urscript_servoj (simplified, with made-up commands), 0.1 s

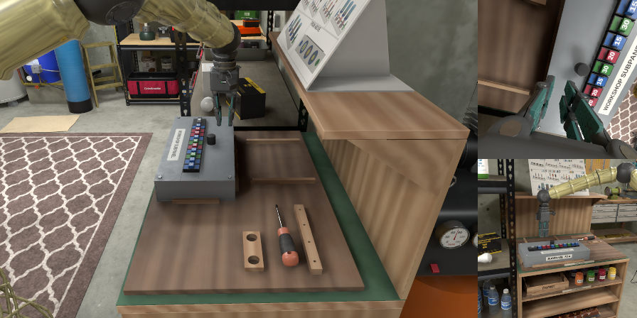R joints 118 10 51 75 -52 -69 -15, 860 39 142, -1 -1 -100, -90 44 1, 21. Torso joints 644. Camera 472 -842 558, 38 77 -50, 90 -44 1
servoj([2.0511, 0.1686, 0.8860, 1.3160, -0.9104, -1.2032, -0.2699])
rq_move(208)
set_torso([0.644])

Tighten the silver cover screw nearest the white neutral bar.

servoj([1.9951, 0.1516, 0.9668, 1.2572, -0.9758, -1.2501, -0.6520])
